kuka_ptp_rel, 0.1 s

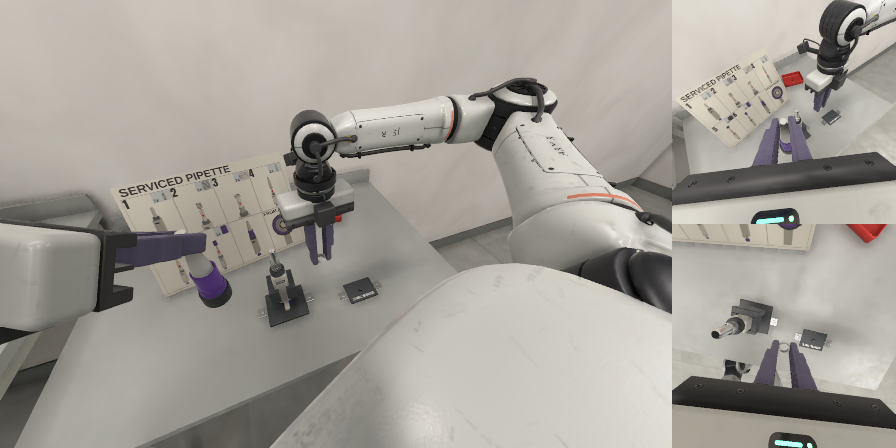R joints 109 59 -105 119 -81 87 -105, 394 -256 174, 0 0 -100, -29 -96 0, 20. L joints 122 34 -94 130 -101 51 -121, 400 -54 352, 48 -60 -65, -78 -62 0, 17. Torso joints 323. Base. Head -43 41. Camera 132 -58 551, 55 -52 -66, -68 -73 0

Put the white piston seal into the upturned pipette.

R: PTP_REL {A1 1.70, A2 -3.33, A3 0.41, A4 -2.60, A5 2.33, A6 0.77, A7 0.58}
R: GRIP(16.0)
L: GRIP(0.0)
